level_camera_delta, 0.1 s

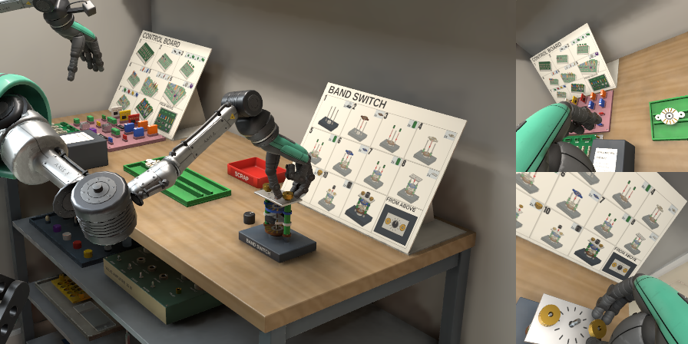R 63 550 1390, -1 100 0, 93 1 38, 22, tips 16 30 125, 24 66 125, 6 67 125, -10 40 58, -22 40 52. L -422 397 1798, 0 100 0, -39 0 -92, 96, tips 15 12 123, 21 -106 124, 4 -106 125, -13 -107 122, -28 -104 102. Base. Camera 1525, 0 34 94, 100 -1 0

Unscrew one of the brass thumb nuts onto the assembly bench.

R502501501500560500495t499504500i500497501m500497501r500500508l501499507 L500500501 B500500500
